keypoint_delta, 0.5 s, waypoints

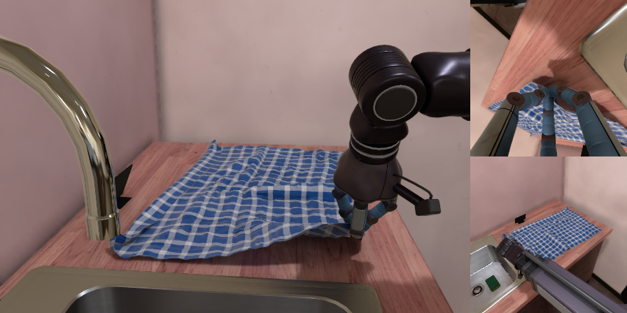R 181 302 613, 5 91 41, -99 10 -11, 0, tips 0 -6 145, 8 2 146, -7 4 147. Camera 369, 0 30 95, 100 1 0

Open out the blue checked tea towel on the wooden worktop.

R501504501499502497499502497t500505497i490497495m511494494
